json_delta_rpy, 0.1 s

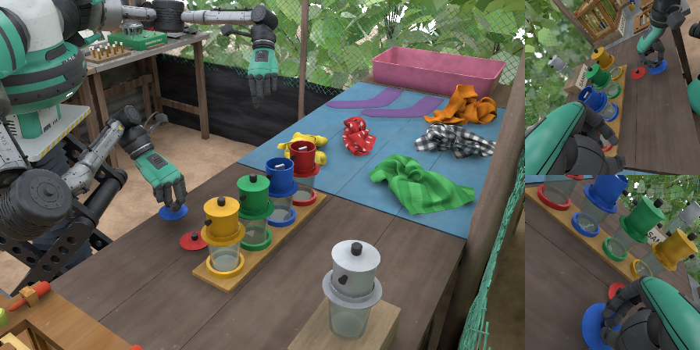R 321 -66 59, 0 0 -100, 88 -48 0, 8, tips 15 35 124, 24 59 125, 6 57 125, -10 40 63, -21 39 57. L 507 196 221, 0 0 -100, 0 100 0, 5, tips 15 -32 124, 15 -61 125, 6 -44 74, -10 -40 66, -21 -39 60. Base. Camera 611 -924 649, -7 86 -51, 100 7 -1

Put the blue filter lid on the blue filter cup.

{"right": {"position": {"x": 15.8, "y": 1.3, "z": 16.6}, "rotation": {"roll": -0.2, "pitch": 0.0, "yaw": 2.0}, "grip": 0.00}}
